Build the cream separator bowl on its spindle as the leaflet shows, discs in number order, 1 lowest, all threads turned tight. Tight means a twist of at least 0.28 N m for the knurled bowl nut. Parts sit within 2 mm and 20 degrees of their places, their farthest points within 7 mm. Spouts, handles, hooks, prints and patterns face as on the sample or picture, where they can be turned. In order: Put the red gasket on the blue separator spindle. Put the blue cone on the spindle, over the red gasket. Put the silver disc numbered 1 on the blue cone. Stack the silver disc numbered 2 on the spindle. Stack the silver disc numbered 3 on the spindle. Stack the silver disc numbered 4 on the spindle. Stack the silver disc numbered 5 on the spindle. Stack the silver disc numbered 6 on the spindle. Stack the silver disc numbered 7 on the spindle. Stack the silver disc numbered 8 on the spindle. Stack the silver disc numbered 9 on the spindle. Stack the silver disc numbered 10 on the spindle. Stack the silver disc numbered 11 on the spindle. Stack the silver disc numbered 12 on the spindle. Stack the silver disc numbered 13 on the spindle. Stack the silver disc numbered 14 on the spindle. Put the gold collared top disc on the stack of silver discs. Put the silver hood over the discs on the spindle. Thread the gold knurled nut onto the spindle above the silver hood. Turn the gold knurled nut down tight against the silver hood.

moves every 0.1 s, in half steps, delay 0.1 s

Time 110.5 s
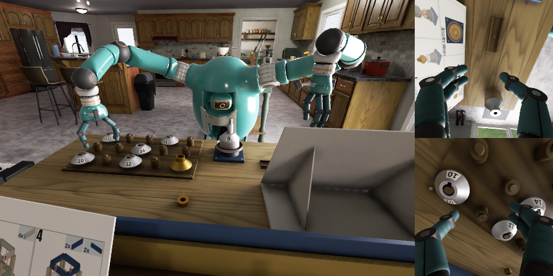C525 R393587422503600501577497564090t500446646i512553647m488553647e401511494 L588559406500600500503500600057t500537646i512463647m488463647e641511458

R409530477
R436548485499502502500
R466560491
R485558496499502502500
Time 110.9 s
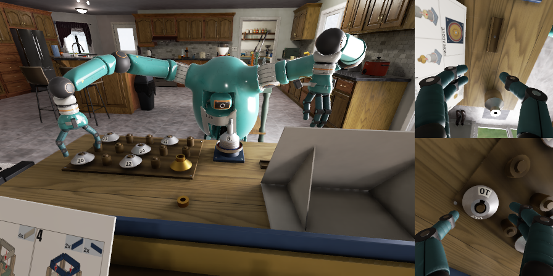C525 R379597419503600501578497563090t500446646i512553647m488553647e402522487 L588559406500600500502500600057t500537646i512463647m488463647e641511458

R497544498
R501524498
hold
R500500500
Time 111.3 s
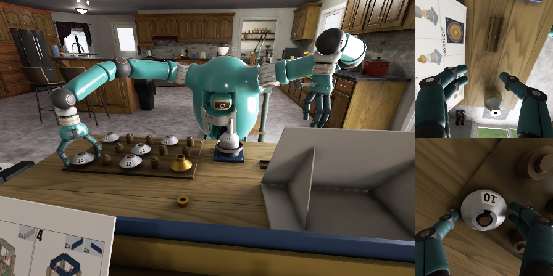C525 R379604418502600500578498563090t500446646i512553647m488553647e402525486 L588559406500600500502500600057t500537646i512463647m488463647e641511458

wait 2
R499502502
R500502503t500506500i500497500m500496500
R500502503t500507500i500496500m500495500
Ri500496500
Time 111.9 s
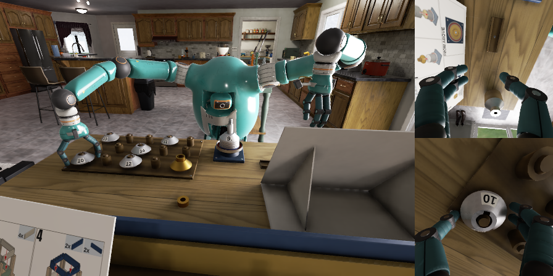C525 R379604419502600500578498562084t500450646i512551647m488551647e402525487 L588559406500600500502500600057t500537646i512463647m488463647e641511458

Rt500502500i500496500m500495500
Ri500496500m500495500
Rt500498500i500496500m500495500
Rt500497500i500496500m500501500
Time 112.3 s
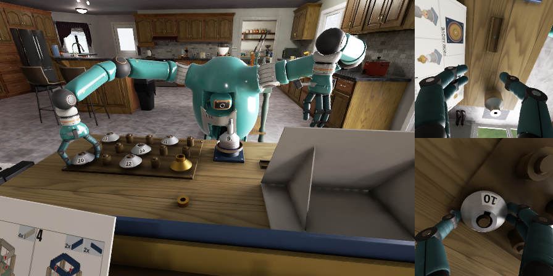C525 R379604419502600500578498562079t500450646i512547647m488547647e402525487 L588559406500600500502500600057t500537646i512463647m488463647e641511458

Ri500495500
Ri500500499
Rt500505500i500499500m500496500
Rt500509500i500497500m500493500
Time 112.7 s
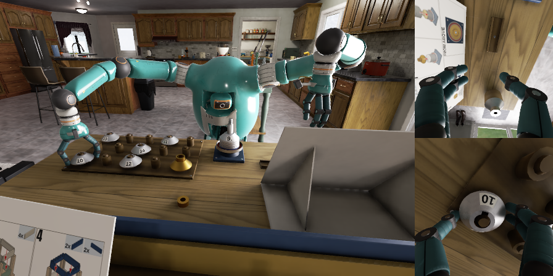C525 R379604419502600500578498562079t500450646i512546646m488546647e402525487 L588559406500600500502500600057t500537646i512463647m488463647e641511458

Rt500511500i500493500m500491500
R500496500i500492500
R500474500t500510500i500491500m500492500
R503448500
R520432503500504500500
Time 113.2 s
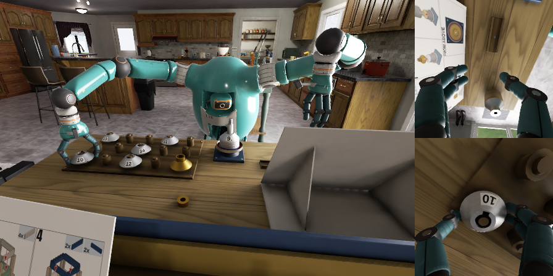C525 R379600419502600500578498562077t500451646i512545647m488545647e402522488 L588559406500600500502500600057t500537646i512463647m488463647e641511458

R542432508500510500500e499442524
R571448510500510500500
R594468513501508498500
R604480516501508498500
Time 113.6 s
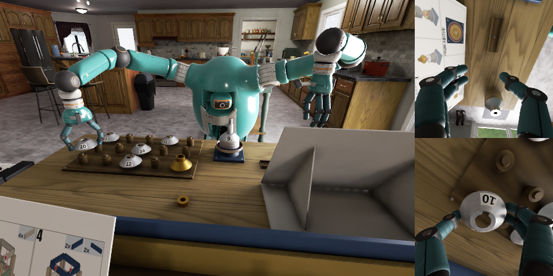C525 R391587421502600500581498558077t500451646i512545647m488545647e401511493 L588559406500600500502500600057t500537646i512463647m488463647e641510458

R606476514498510499500
R607474516500510500500
R609476514501508498500e516466502
R609476514501508498500e521466496
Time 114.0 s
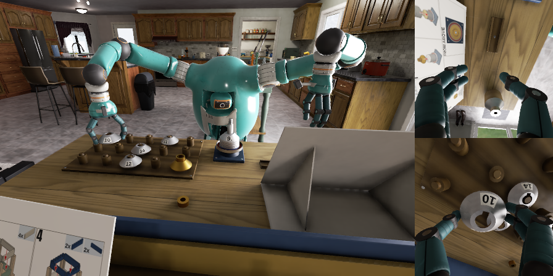C525 R414582424502600500585498552077t500451646i512545647m488545647e403503496 L588559406500600500502500600057t500537646i512463647m488463647e641510458

R606476514501510498500e523468493
R606476514500510500500e527466491
R606476514500510500500e532468485
R607476513500510497500e536470480
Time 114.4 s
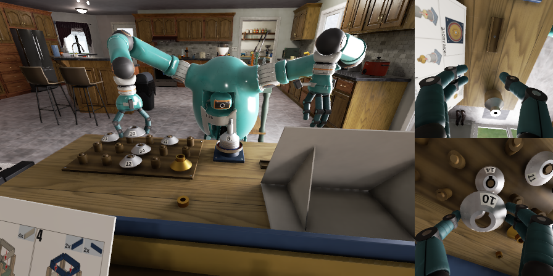C525 R437577427502600500589499546077t500451646i512545647m488545647e409496493 L588559406500600500502500600057t500537646i512463647m488463647e641510458

R607476513500510497500
R606476514500508500500
R606476514500508500500
R607474513500510500500
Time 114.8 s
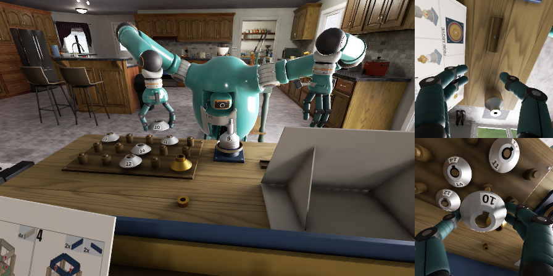C525 R461572431502600500592499540077t500451646i512545647m488545647e419489488 L588559406500600500502500600057t500537646i512463647m488463647e641510458

R606476514500510500500
R606476514500508497500e564470479
R606476514500508497500
R606476514500510500500
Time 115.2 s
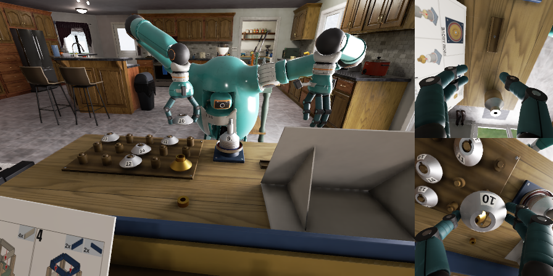C525 R484566434502600499594498534077t500451646i512545647m488545647e434483483 L588559406500600500502500600057t500537646i512463647m488463647e641510458

R607478513500510500500
R609482514498508499500
R609486514498508499500
R606492514500508500500
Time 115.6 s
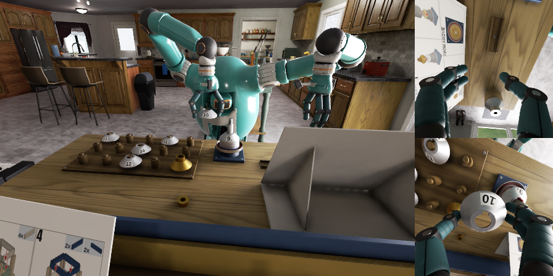C525 R508562437502600499596498527077t500451646i512545647m488545647e451479479 L588559406500600500502500600057t500537646i512463647m488463647e641510458

R597500513501508498500
R567520509500506497500
R530538503
R509548502
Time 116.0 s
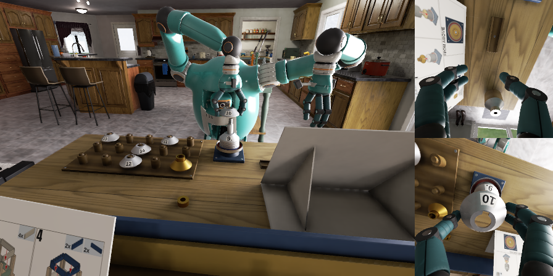C525 R526564440502600499598498522077t500451646i512545647m488545647e464481475 L588559406500600500502500600057t500537646i512463647m488463647e641510458

R500546500
R500528500
hold
hold
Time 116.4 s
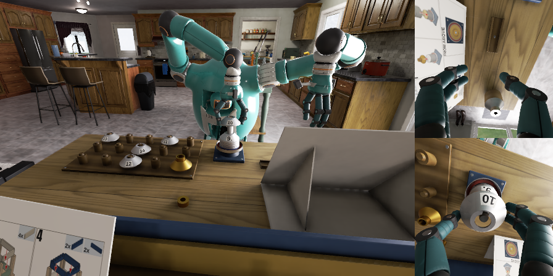C525 R526572440503600499598497522077t500451646i512545647m488545647e465483473 L588559406500600500502500600057t500537646i512463647m488463647e641510458

hold
R500518500499500504500
R502536501499498507500
R503540500
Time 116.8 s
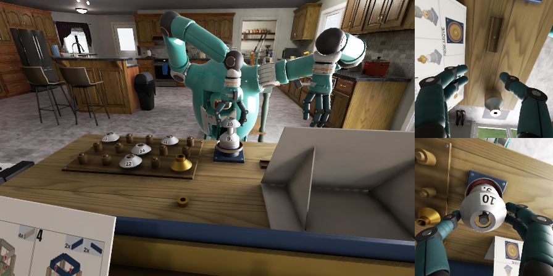C525 R526576440500600499597500522077t500451646i512545647m488545647e467484473 L588559406500600500502500600057t500537646i512463647m488463647e641510458

R501534498
R498532499
R499532502t500508500i500494500m500495500
R499532502t500503500i500498500m500498500
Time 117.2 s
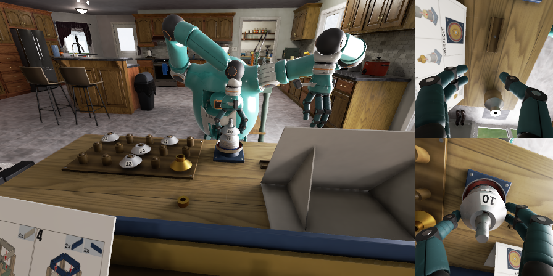C525 R526583440500600499597500523077t500451646i512545647m488545647e469488470 L588559406500600500502500600057t500537646i512463647m488463647e641510458

R500530500t500499500i500501500m500501500
R500518500t500498500i500502500m500502500
Rt500497500i500503500m500503500
Rt500496500i500504500m500504500
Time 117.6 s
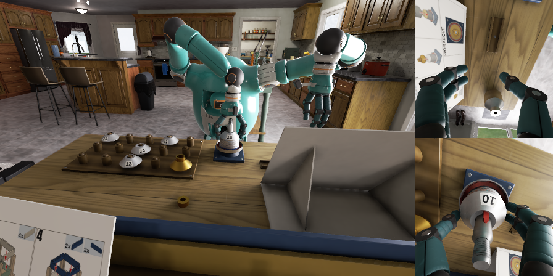C525 R526587440500600499597500523081t500449646i512547647m488547647e470489469 L588559406500600500502500600057t500537646i512463647m488463647e641510458

Rt500497500i500504500m500504500
Rt500499500m500504500
R500498503t500499500i500504500m500504500
R496482518m500504500
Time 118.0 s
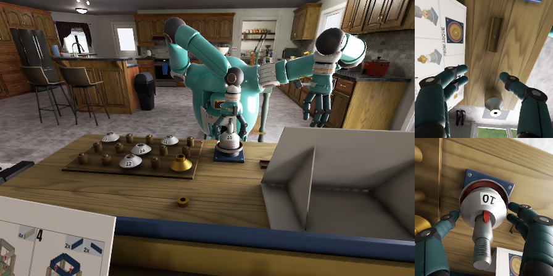C525 R526587440500600499597500523088t500446646i512551647m488551647e470489469 L588559406500600500502500600057t500537646i512463647m488463647e641510458

R493464535
R488454554
R479456562
R451474553502494501500
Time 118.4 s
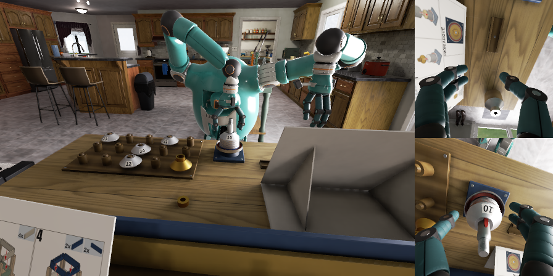C525 R523578451500600499597501523091t500445646i512553647m488554647e465480476 L588559406500600500502500600057t500537646i512463647m488463647e641510458

R424496539503488500500e434476529
R405510524503484500500e420488524
R399516515501482498500e408504517
R400520511501482498500e393526510
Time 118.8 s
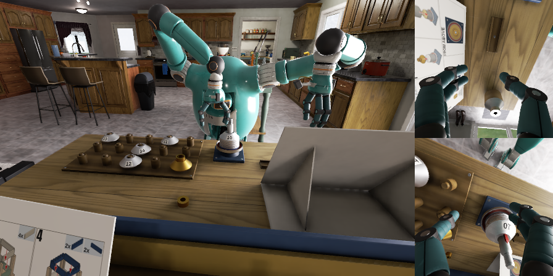C525 R504579457501600499594500533091t500445646i512553647m488554647e448477482 L588559406500600500502500600057t500537646i512463647m488463647e641510458

R399522509503484500500e394534516
R399520509502484501500
R400518511500482500500
R402520512501482498500e399544541
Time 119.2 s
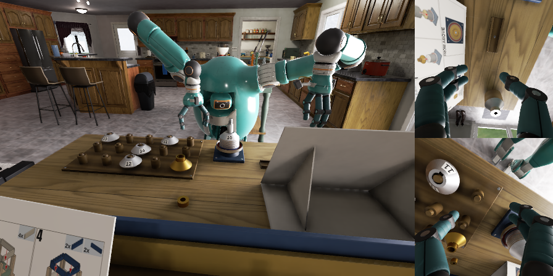C525 R482584459502600500589499545091t500445646i512553647m488554647e425484488 L588559406500600500503500600057t500537646i512463647m488463647e641511458

R400522511503482500500e403550546
R404530509502482501500
R417542509500482500500
R445554505500484500500
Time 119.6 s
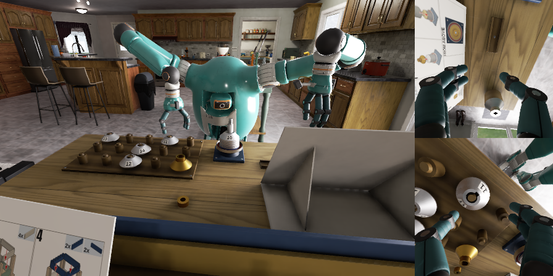C525 R462590461503600501582497557091t500445646i512553647m488554647e407494498 L588559406500600500503500600057t500537646i512463647m488463647e641511458

R472564503500486500500
R490558500
R498542499
R501522498
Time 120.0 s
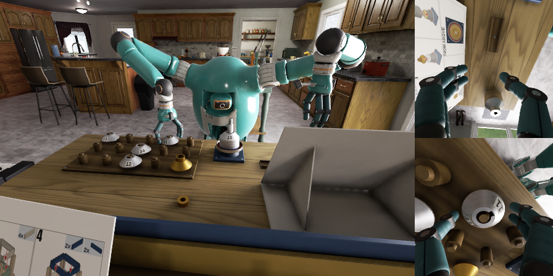C525 R458602461503600501578497562091t500445646i512553647m488554647e405500494 L588559406500600500502500600057t500537646i512463647m488463647e641511458

R500508500500500500500
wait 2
Rt500506500i500496500m500497500
Rt500507500m500496500
Rt500505500i500496500
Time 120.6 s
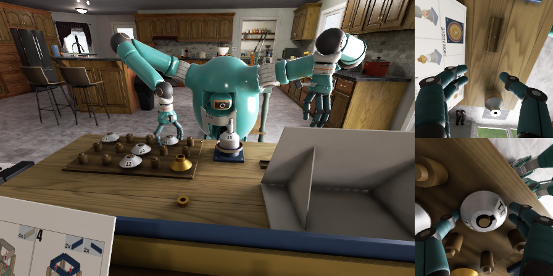C525 R458603461503600501578497562084t500450646i512551647m488552647e405501494 L588559406500600500502500600057t500537646i512463647m488463647e641511458

Ri500495500m500496500
Rm500496500
Ri500495500m500496500
Rt500497500i500501500m500496500
Rm500496500
Rm500496500
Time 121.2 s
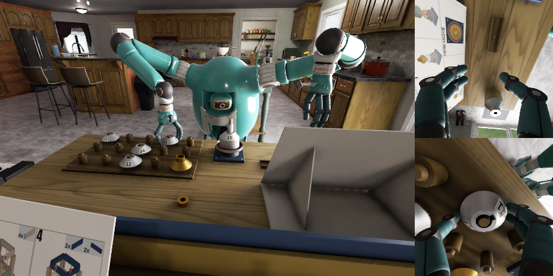C525 R458603461503600501578497562081t500449646i512547647m488546647e405501494 L588559406500600500502500600057t500537646i512463647m488463647e641511458

Rm500496500
Rm500495500
Rt500506500i500498500m500499500
Rt500510500i500495500m500497500
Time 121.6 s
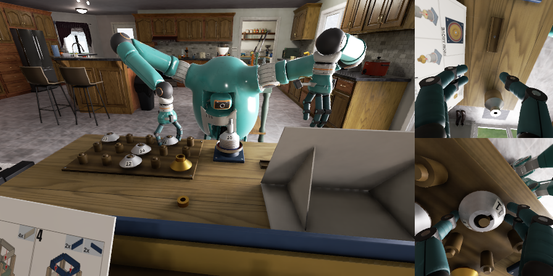C525 R458603461503600501578497562081t500448646i512548647m488544647e405501494 L588559406500600500502500600057t500537646i512463647m488463647e641511458

Rt500513500i500493500m500494500
R500496500t500509499m500492499
R500474500t500509499i500493500m500490499e500484513
R504448498500498500500e503470522
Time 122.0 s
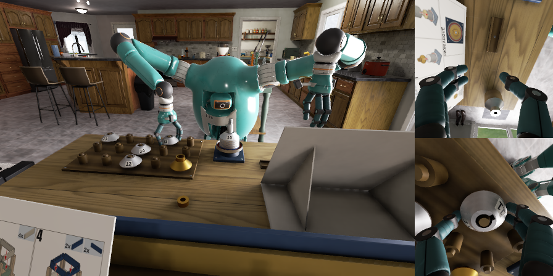C525 R458601461503600501578497562077t500451645i512546647m488545647e405500495 L588559406500600500502500600057t500537646i512463647m488463647e641511458

R518430494500494500500i500494500
R536426490500488500500
R562430480500488500500
R581442475502490501500
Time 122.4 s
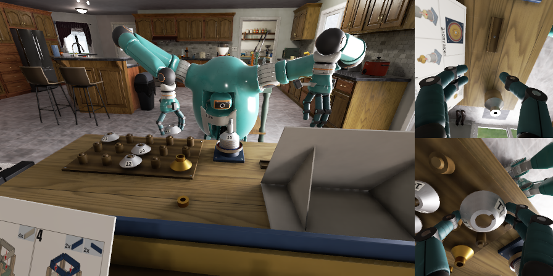C525 R466586459503600501574497568077t500451645i512545647m488544647e410492496 L588559406500600500502500600057t500537646i512463647m488463647e641511458

R592446470502488501500e571464452
R592448470500488500500
R592446470498488499500
R592446470498488499500
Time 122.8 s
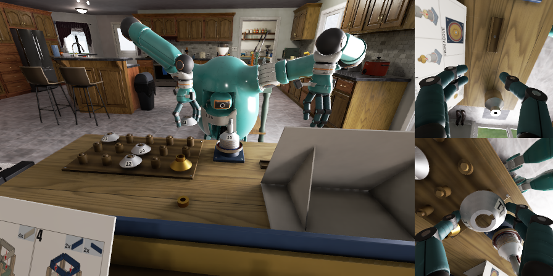C525 R486574452502600501567498574077t500451645i512545647m488544647e425486486 L588559406500600500502500600057t500537646i512463647m488463647e641510458

R589448471500488500500
R592452470500488500500
R596460468500488500500
R600470469498486499500e589496468
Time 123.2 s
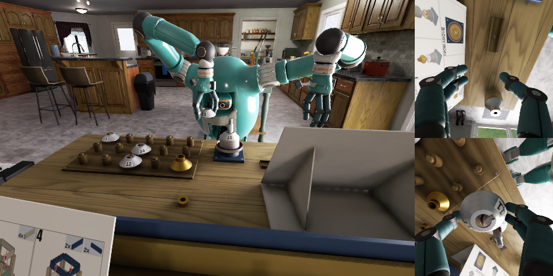C525 R506563446502600502560498580077t500451645i512545647m488544647e442483478 L588559406500600500502500600057t500537646i512463647m488463647e641510458

R600484469498486499500e590504469
R592496470498490499500e585514470
R562520480500494500500e557520476
R530538491500496500500
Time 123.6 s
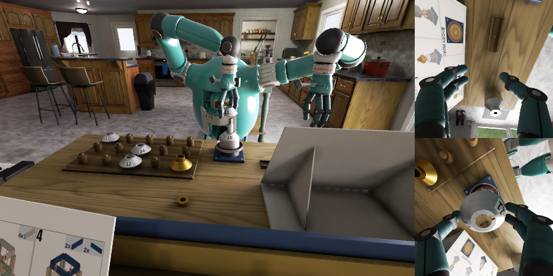C525 R525563440502600502553497584077t500451645i512545647m488544647e459486472 L588559406500600500502500600057t500537646i512463647m488463647e641510458

R511548496
R501544498
R497528500
R500510500
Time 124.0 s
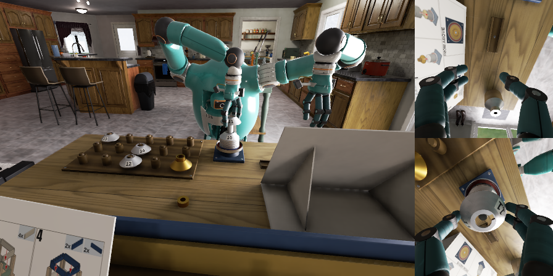C525 R526572440502600502553497585077t500451645i512545647m488544647e461490469 L588559406500600500503500600057t500537646i512463647m488463647e641510458

hold
hold
R499516502500498503500
R499534502502496507500
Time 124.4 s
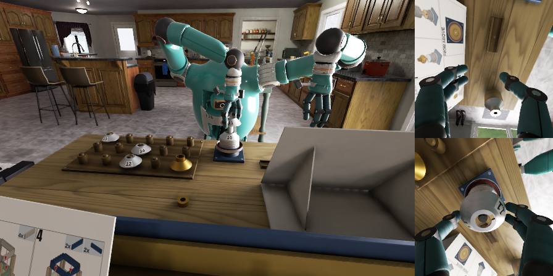C525 R526573440501600502552498585077t500451645i512545647m488544647e462490469 L588559406500600500502500600057t500537646i512463647m488463647e641510458

R500538500
R498534499
R498532499
R500530500t500507500i500496500m500493500
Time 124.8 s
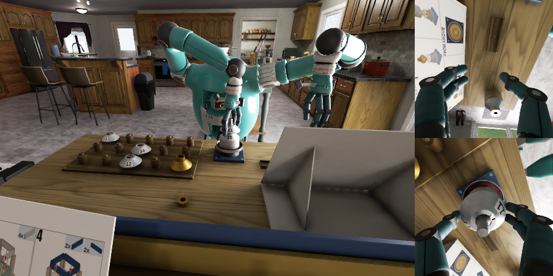C525 R526581440499600503552498586077t500451645i512545647m488544647e464494466 L588559406500600500502500600057t500537646i512463647m488463647e641510458

R500528500t500502500i500499500m500498500
R500526500t500499500i500501500m500501500
R500516500t500498500i500502500m500502500
Rt500497500i500504500m500503500
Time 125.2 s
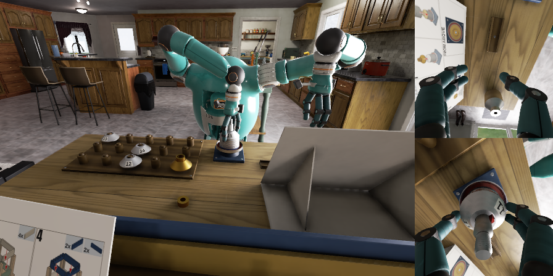C525 R526586440499600503551498586080t500449645i512547647m488546647e464496465 L588559406500600500502500600057t500537646i512463647m488463647e641510458

Rt500496500i500505500m500504500
Rt500497500m500505500
Rt500499500
R496496502t500499500i500503500m500504500
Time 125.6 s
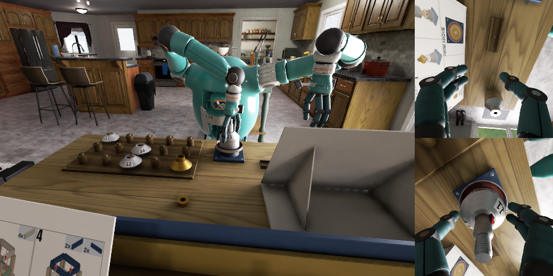C525 R526586440499600503552498586088t500446645i512551647m488551647e464496465 L588559406500600500502500600057t500537646i512463647m488463647e641510458

R484480510m500503500
R468464521
R451454530
R437456532
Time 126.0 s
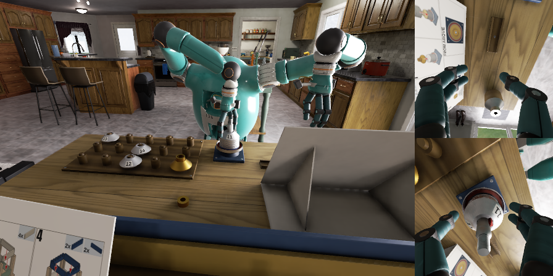C525 R520580444499600503551498586091t500446645i512553647m488553647e457491469 L588559406500600500502500600057t500537646i512463647m488463647e641510458

R419474513502504501500
R406494490503508500500
R401508473501510498500e426506520
R402512463500510500500e434510519
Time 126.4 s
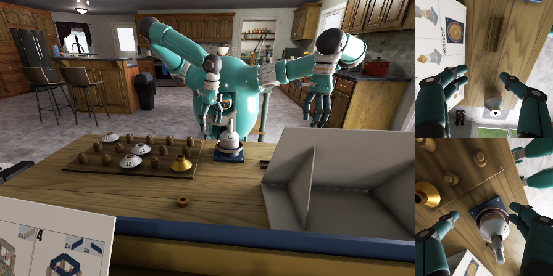C525 R500577443500600503556498583091t500445645i512553647m488553647e440489475 L588559406500600500502500600057t500537646i512463647m488463647e641510458

R403514462500510500500e437516519
R403518462500510500500
R403516462500510500500
R403514462500510500500
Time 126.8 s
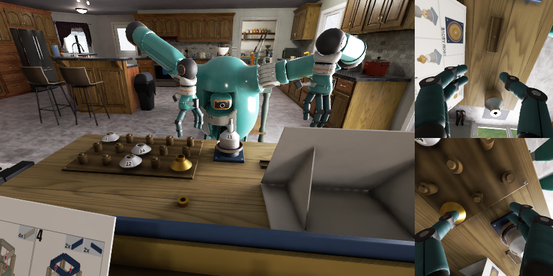C525 R479580434501600503562497579091t500445645i512553647m488553647e426493479 L588559406500600500502500600057t500537646i512463647m488463647e641510458

R403514462497510500500
R403516462497512500500
R404516460500512500500
R404516460500510500500
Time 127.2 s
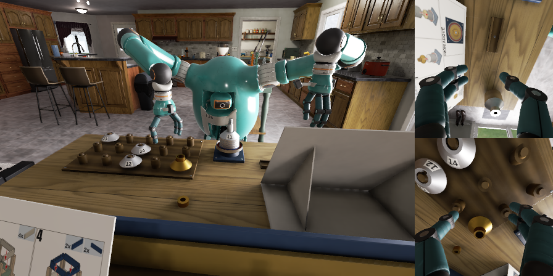C525 R457584426502600502568497573091t500445645i512553647m488553647e417499482 L588559406500600500502500600057t500537646i512463647m488463647e641510458

R403516462498510499500
R404516463497510500500e479520507
R409524464499510502500
R419536467500510500500
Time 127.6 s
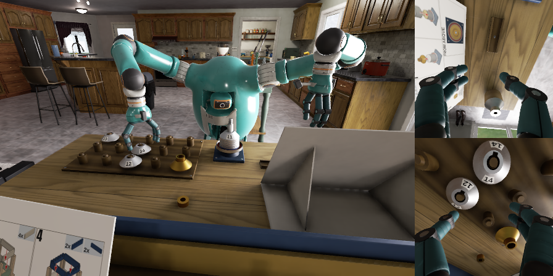C525 R437587417502600501574498568091t500445645i512553647m488553647e412505483 L588559406500600500502500600057t500537646i512463647m488463647e641510458

R443556478500510500500
R471562488497510500500
R489558494
R498544499
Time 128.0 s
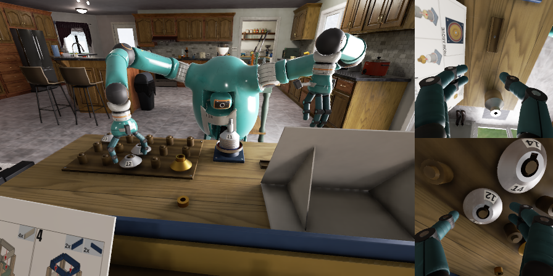C525 R428600414503600501578497562091t500445645i512553647m488553647e410513481 L588559406500600500503500600057t500537646i512463647m488463647e641510458

R500524500
hold
hold
hold
hold
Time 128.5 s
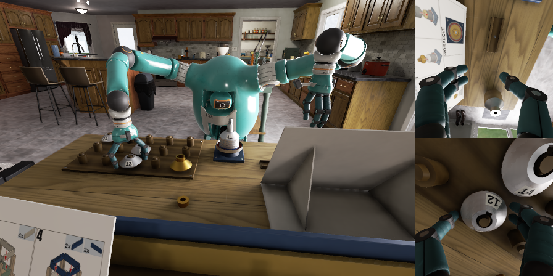C525 R428603414503600501578498563091t500446645i512553647m488553647e410514480 L588559406500600500502500600057t500537646i512463647m488463647e641510458

Rt500506500i500497500m500496500
Rt500507500i500496500
Rm500496500
Rt500502500i500496500m500495500
Ri500496500
Rt500501500i500496500m500495500
Rt500497500i500496500m500501500
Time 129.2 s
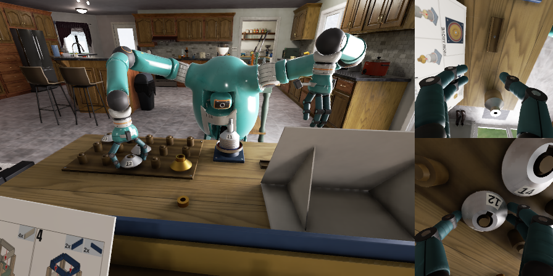C525 R428603414503600500578498563079t500451645i512548647m488548647e410514480 L588559406500600500502500600057t500537646i512463647m488463647e641510458

Ri500496500
Rt500501500i500500499m500499500
Rt500506500i500498500m500496500
Rt500510500i500495500m500493500
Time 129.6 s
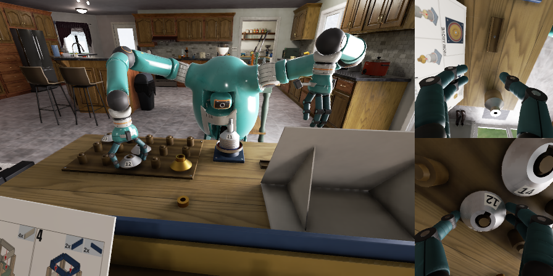C525 R428603414503600500578498563080t500449645i512546647m488547647e410514480 L588559406500600500502500600057t500537646i512463647m488463647e641510458

Rt500510500i500493500m500493500
R500496500t500510500i500492500m500492500
R501474498i500492500
R504448501
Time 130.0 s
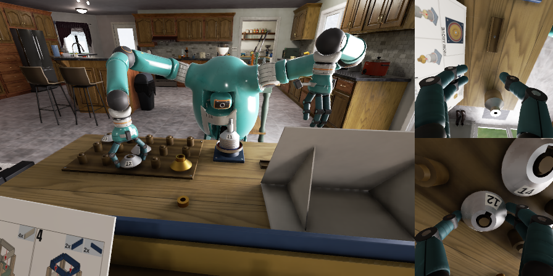C525 R428601414503600500578498563077t500452646i512545647m488546647e410513481 L588559406500600500502500600057t500537646i512463647m488463647e641510458

R522432507500504500500
R544430512500508500500
R570442517500508500500e519452508
R591456523500508500500
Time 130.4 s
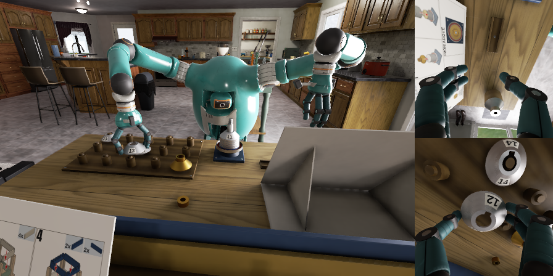C525 R438587416503600500581498559077t500452646i512545647m488546647e412504483 L588559406500600500503500600057t500537646i512463647m488463647e641510458

R601462526501508498500
R603460527500506500500
R601464526500506500500
R601462526501508498500
